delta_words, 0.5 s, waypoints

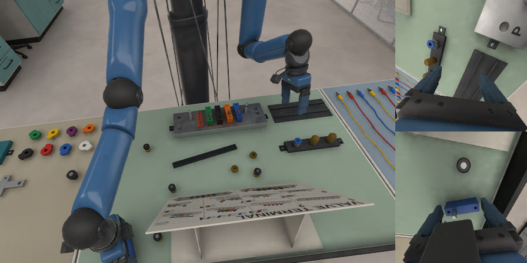R -249 631 83, 0 100 0, 42 0 -91, 92. L 319 570 528, 12 94 -32, -25 34 91, 88. Base. Camera 659, -6 80 60, 100 7 0

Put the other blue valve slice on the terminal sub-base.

R right 1 down 2 tipaway 0 close 28 L right 0 B500500500
